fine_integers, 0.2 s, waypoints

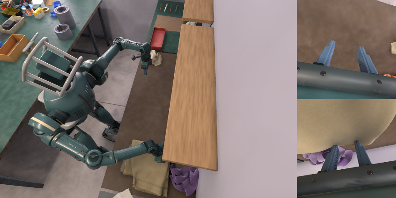R 698 -15 841, 56 15 -81, -26 97 0, 36. L 311 457 1002, 1 0 -100, -26 97 0, 50. Base. Camera 681 -281 1929, -23 48 -85, 90 43 0
69801,-1472,84117,-3242,25036,1100,3602,31089,45691,100182,-4050,31097,48,5041,0,0,0

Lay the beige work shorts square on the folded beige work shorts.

69805,-1469,83720,-3397,25134,1039,3604,31163,45663,100154,-4049,31094,52,5041,2,7,2
